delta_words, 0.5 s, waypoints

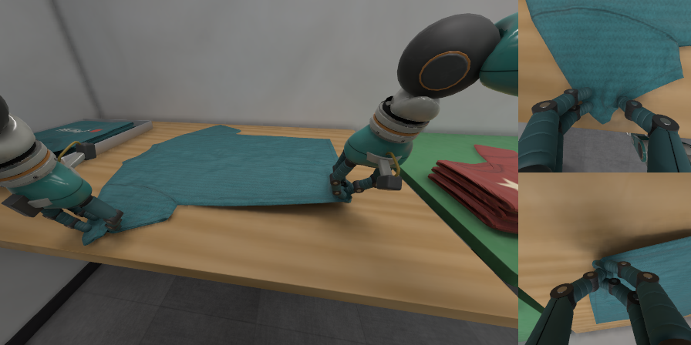R 176 213 303, -4 93 36, -99 -9 14, 0, tips 0 -6 145, 12 8 147, -12 -6 143. L -295 252 249, -4 95 32, 99 9 -14, 34, tips 0 26 145, 12 -25 146, -12 -24 147. Base. Head 8 30. Camera 271, 0 50 87, 100 0 0

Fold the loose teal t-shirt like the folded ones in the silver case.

R right 0 open 1t500513493i500488495m500496498 L right 1 down 2 near 1 tipleft 2 close 13t500494501i500508500m500509500 B500500500
